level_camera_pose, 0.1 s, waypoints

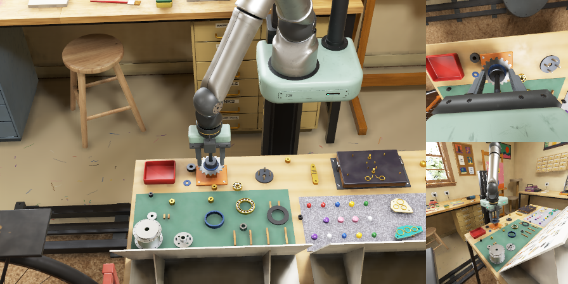R -41 1202 1113, 0 100 0, 100 0 2, 52. Base. Camera 1266, -2 71 70, 100 3 0
R490801528500600500600500502052 B500500500

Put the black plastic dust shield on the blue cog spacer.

R490792528501600500600499500052
